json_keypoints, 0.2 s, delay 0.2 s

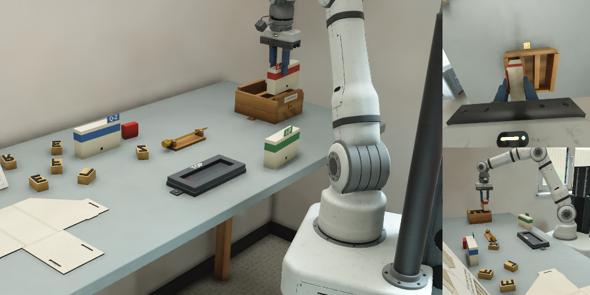R 371 -462 154, -2 -5 -100, 94 -34 0, 29. Camera -70 1293 643, 30 -87 -38, -94 -34 4
{"arm": {"points": [373.8, -455.8, 273.3, 348.2, -453.5, 153.6, 394.3, -470.1, 153.4]}}

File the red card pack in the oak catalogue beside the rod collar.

{"arm": {"points": [373.8, -453.9, 270.8, 352.8, -454.0, 151.1, 389.1, -466.9, 151.0]}}
